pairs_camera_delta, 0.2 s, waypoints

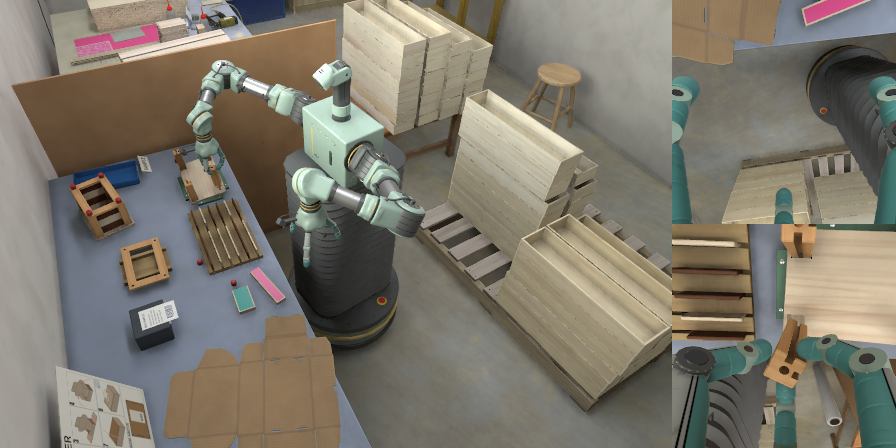R -496 -220 2008, 0 69 72, 5 -72 69, 29, tips 0 -20 144, 18 11 145, -21 14 146. L -70 55 1517, 0 70 72, -76 -47 45, 142, tips 0 82 147, 71 -41 147, -71 -41 147. Base. Camera 1444, 0 -70 -72

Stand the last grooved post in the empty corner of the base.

R: position x=-23 y=+61 z=-12 rotation rx=-0.1 ry=+13.9 rz=+14.9 grip=+6 thumb thumb_x=+0 thumb_y=-5 thumb_z=+3 index index_x=+4 index_y=+3 index_z=+2 middle middle_x=-1 middle_y=-2 middle_z=+1 | L: position x=-2 y=+1 z=+0 rotation rx=-0.1 ry=+0.2 rz=+0.4 | base forward=+0 left=+0 turn_left=+0.0
